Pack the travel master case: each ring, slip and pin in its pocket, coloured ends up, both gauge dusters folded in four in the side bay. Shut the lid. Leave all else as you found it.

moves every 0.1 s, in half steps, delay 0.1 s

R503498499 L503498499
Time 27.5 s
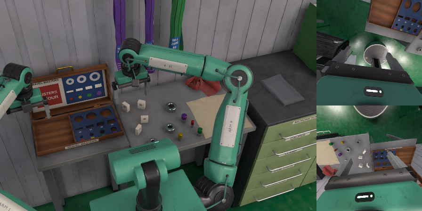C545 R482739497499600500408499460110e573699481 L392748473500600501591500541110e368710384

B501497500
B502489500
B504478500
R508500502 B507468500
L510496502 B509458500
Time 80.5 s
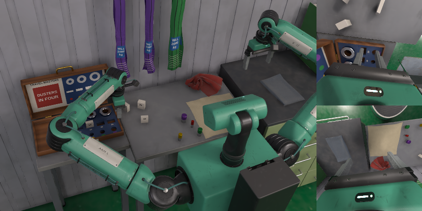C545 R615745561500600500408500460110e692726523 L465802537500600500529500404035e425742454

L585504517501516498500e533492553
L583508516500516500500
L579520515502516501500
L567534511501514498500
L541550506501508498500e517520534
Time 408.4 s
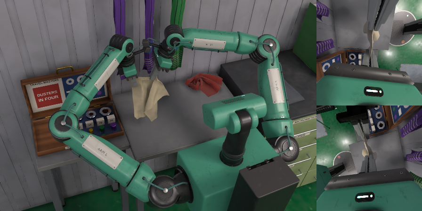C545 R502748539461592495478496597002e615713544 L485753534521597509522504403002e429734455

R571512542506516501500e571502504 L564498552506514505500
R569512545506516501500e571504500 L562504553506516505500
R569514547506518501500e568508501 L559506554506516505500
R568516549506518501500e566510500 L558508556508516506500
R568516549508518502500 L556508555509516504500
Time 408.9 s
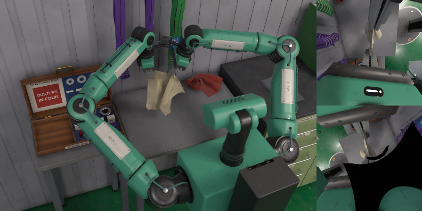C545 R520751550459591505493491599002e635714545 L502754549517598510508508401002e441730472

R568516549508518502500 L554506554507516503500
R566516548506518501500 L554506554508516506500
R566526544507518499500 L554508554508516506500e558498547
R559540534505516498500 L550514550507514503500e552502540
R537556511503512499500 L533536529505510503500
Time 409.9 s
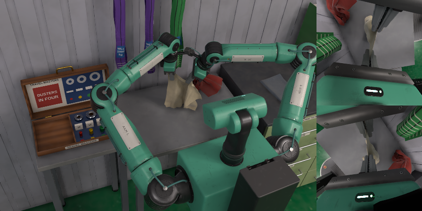C545 R541773561458589519514486598002e657722545 L524773564513598513486515402002e456736489

R493564439493500497500 L484556440494500499500e458524476
R495564440493500497500 L484556440493500497500e458526476
R495564440493500497500 L485556438493500497500
R495564438494500495500 L485554438494500499500
R494562436494500495500 L483552437494500499500
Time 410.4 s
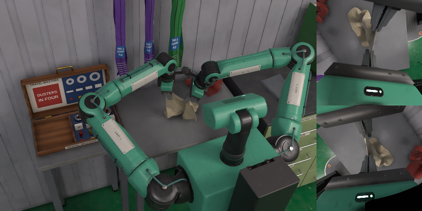C545 R539789546459590514514491599002e653723547 L522790549514599508485510402002e445743483

R494560436494500495500e457500511 L484550435495500497500
R495560434494500495500e451500510 L483550433495498497500
R494558431494500495500e450502512 L483548433494498499500
R494556431493500497500e446506512 L483546433494500499500
R496556432 L485546433494500499500
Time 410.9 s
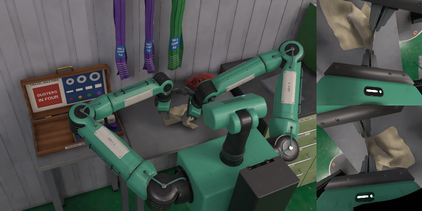C545 R537804530460591510514496599002e642723550 L520805532515599503486505401002e436750477

R496552437495500496500 L485544438494498499500e469520468
R498548442494500495500 L485538442
R500536456 L489526457496500498500
R503524470 L490514473
R505514485 L492502488
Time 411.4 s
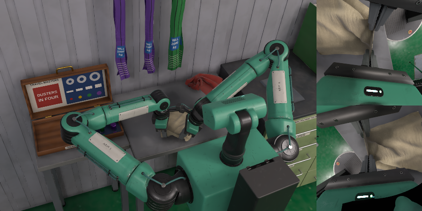C545 R534816515460591506514499599002e629725552 L517817517515599499486501401002e430755470

hold
hold
hold
R506508492497500497510 L491496496500498500510
R506510487498500495531 L488496492500498500530
R501500483 L487490485
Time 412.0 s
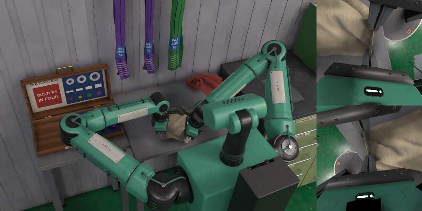C545 R534817513460592505514500599008e628726553 L517818516515599498486501401010e429756469

R496484480499500497507 L491482481498498499505
R498470486499498497500e499478488 L496468485
R499460497502496496500 L501460494500498500500
R501460503500496496500 L503460499500496500500
R501464503499496497503 L502464501500496500503
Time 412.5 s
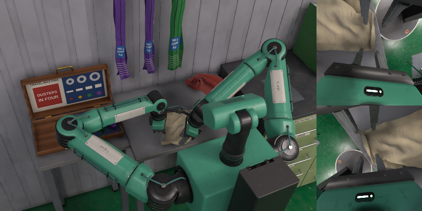C545 R534813510463593505513500599037e626722550 L515812513516599498487500401036e427753465

R502474501 L500472500
R500482500501498498500 L501482498
hold
R501496498500500500500
hold
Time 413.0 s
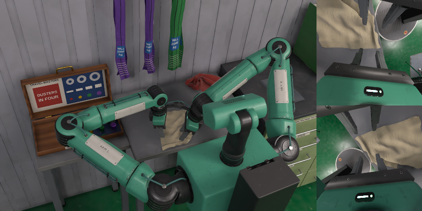C545 R534807511465594504510500599040e629720549 L515806513516599498489500401039e428751465

hold
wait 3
R499500497 L499500497
hold
hold
hold
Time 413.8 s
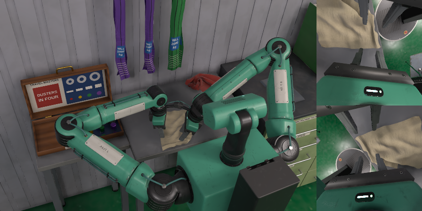C545 R534807511465594504511500599040e629720549 L514806513516599498489500401039e427751464

R503498503500496500500 L502496501499494502500e502492501
R502496510501492498500 L499496502499490502500e501488498
R502492519500482496500 L497494503500482500500
R503490528501474494500 L494492504500476500500
R504490535501470494500 L492490507499470502500
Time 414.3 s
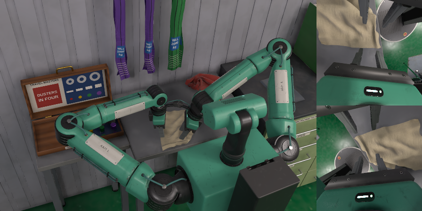C545 R534806513466594501504500600040e631722550 L514805513516599499497500400039e428749464

R505490537501468494500 L492490507501468503500
R505490537501466494500e515524511 L492490507501466503500
R504488539503466493500 L492488507499466502500
R504488539503466493500 L493488506500466500500
R504490539502466492500 L491490505500466500500
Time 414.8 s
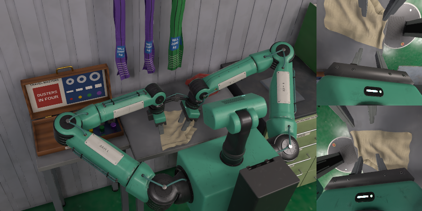C545 R535803524473596494474499597040e636728553 L511803516514599503526500404039e427746462

R501490540503466493500 L493492506499466502500
R500492542503466493500 L496492505498468504500e506482501
R498494543505466494500 L499494502498468504500e508480502
R492498545508466493500 L502496501499466502500
R491500544508466493500 L504498500498466504500
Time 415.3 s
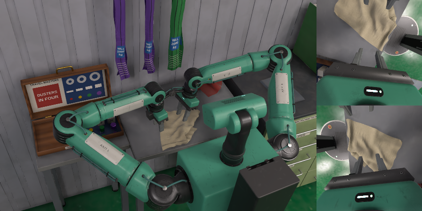C545 R535802535483598489445500583040e635733556 L510801517511599506555500416039e428743461

R490498546508466493500 L504500500497468503500
R492498547510468493500e474504503 L506498501497468503500
R492498547510468493500e472502503 L504498500498468504500
R492498547508466493500e472506503 L505498498498466504500
R492500547508466493500 L505500498497466503500
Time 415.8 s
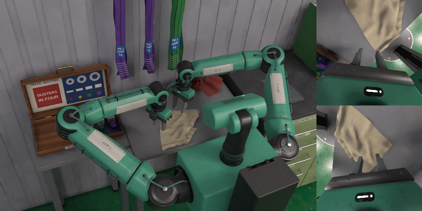C545 R532801548493600493422499562040e628735557 L511801518506600507578499437039e430739463

R489502543510468493500 L508500502497468503500
R486502540511468494500 L511500501497468503500
R482504538513468495500 L516504499495468502500e521484521
R480506535513468495500 L520506500494468504500
R479506530512470497500 L522506501494470504500
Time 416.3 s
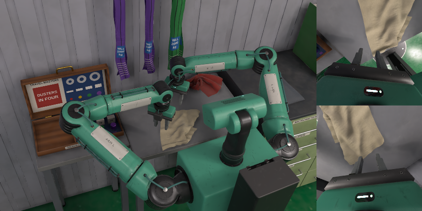C545 R529802560500600501406500535040e621737558 L513802518502600504593499464039e434735466

R481506527512474499500 L520506500495472502500
R487504518510482498500 L513504500496480500500
R493502510505488498500 L507502499497488501500
L503500497
R500498500
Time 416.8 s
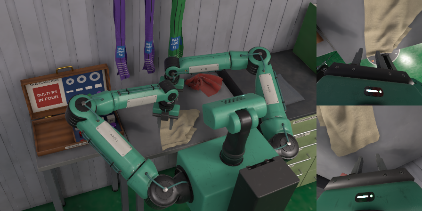C545 R524804567502599510401501515040e615738558 L517804519500600500599500486039e439733471

R501498498502500501500
hold
hold
R501502494497498501500 L504502495503498499500
R497506488496496500500 L507508490503494499500
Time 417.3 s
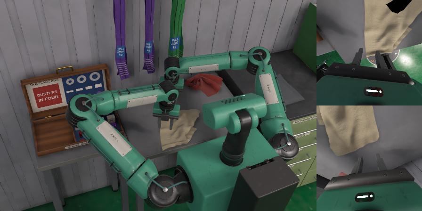C545 R524804567502599511401500514040e615738558 L517804519500600500599500486039e439733471

R495514478493492501500 L510516483503488499500
R492522470491488500500 L515522476504484500500
R490530465488484501500 L520530472506482501500
R489536462488484501500 L521536470506480501500
R492542470490488502500e489526506 L514542474504482500500e507506510
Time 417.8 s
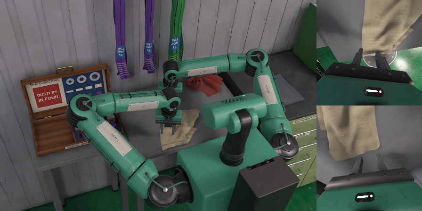C545 R522809561501600504400500505040e614742559 L520809514500600503600500497039e440733472

R494544480491490500500 L509544480503488499500e506510511
R499534488494494499500 L506534487500492500500
R499520493 L505522494
R502508496 L502510496500498500500
R501500498
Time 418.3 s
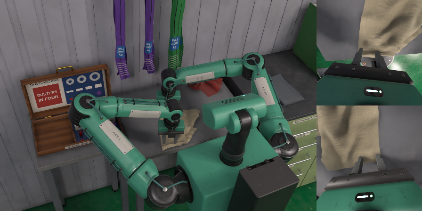C545 R521819556500600497400500497040e612748560 L523819510499600505600500508039e441735475

hold
hold
hold
R501504498 L503504499
R501510498 L503508499
R503512499 L501510498
